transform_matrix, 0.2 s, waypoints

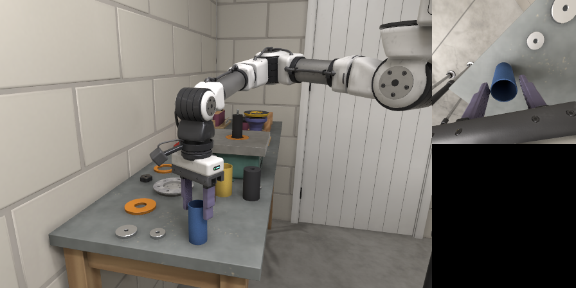R 573 253 78, 0 -1 -100, 99 -13 0, 53. Base. Camera 205 700 377, 56 -78 -26, -81 -58 0
matrix: 0.132 0.991 0.002 0.573 0.991 -0.132 -0.008 0.253 -0.008 0.003 -1.000 0.078; gripper: 0.053
base: 0.000 0.000 0.000

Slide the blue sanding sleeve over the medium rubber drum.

matrix: 0.133 0.991 0.003 0.573 0.991 -0.133 -0.007 0.253 -0.007 0.004 -1.000 0.074
